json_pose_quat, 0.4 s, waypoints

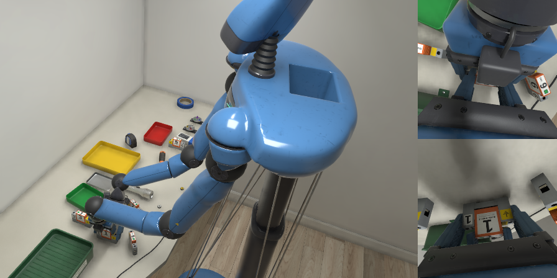R 508 45 839, 7 57 -82, -99 12 0, 89. L 508 46 871, -3 -33 -94, -99 12 -1, 45. Base. Camera 84 1005 2158, 5 -80 -60, -98 -16 12
{"right": {"position": [0.508, 0.045, 0.839], "rotation": [0.227, -0.633, 0.713, 0.200], "gripper": 0.089}, "left": {"position": [0.508, 0.046, 0.871], "rotation": [0.123, 0.654, -0.738, 0.115], "gripper": 0.045}, "base": [0.000, 0.000, 0.000]}

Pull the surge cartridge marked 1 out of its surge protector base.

{"right": {"position": [0.505, 0.044, 0.828], "rotation": [0.220, -0.634, 0.715, 0.194], "gripper": 0.079}, "left": {"position": [0.511, 0.045, 0.884], "rotation": [0.126, 0.653, -0.737, 0.115], "gripper": 0.035}}
